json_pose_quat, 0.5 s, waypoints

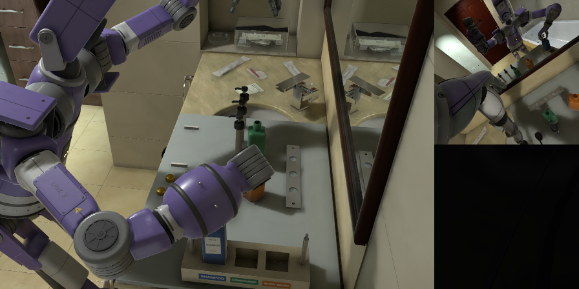R 454 -154 189, 2 -4 -100, -73 69 -4, 15, tips 15 28 124, 24 58 126, 6 59 125, -10 43 56. L 493 343 486, 0 0 -100, -100 0 0, 96, tips 15 12 123, 21 -106 124, 4 -106 125, -13 -107 122. Base. Camera 570 -843 921, -12 79 -60, 99 15 0
{"right": {"position": [0.454, -0.154, 0.189], "rotation": [0.001, -0.395, 0.918, -0.020], "gripper": 0.015, "thumb": [0.015, 0.028, 0.124], "index": [0.024, 0.058, 0.126], "middle": [0.006, 0.059, 0.125], "ring": [-0.010, 0.043, 0.056]}, "left": {"position": [0.493, 0.343, 0.486], "rotation": [0.000, 0.707, -0.708, 0.002], "gripper": 0.096, "thumb": [0.015, 0.012, 0.123], "index": [0.021, -0.106, 0.124], "middle": [0.004, -0.106, 0.125], "ring": [-0.013, -0.107, 0.122]}, "base": [0.000, 0.000, 0.000]}

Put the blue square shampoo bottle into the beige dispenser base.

{"right": {"position": [0.457, -0.157, 0.180], "rotation": [-0.004, -0.395, 0.919, -0.010], "gripper": 0.001, "thumb": [0.017, 0.046, 0.119], "index": [0.022, 0.048, 0.122], "middle": [0.006, 0.050, 0.121]}, "left": {"position": [0.493, 0.343, 0.487], "rotation": [0.000, 0.707, -0.707, 0.000]}}
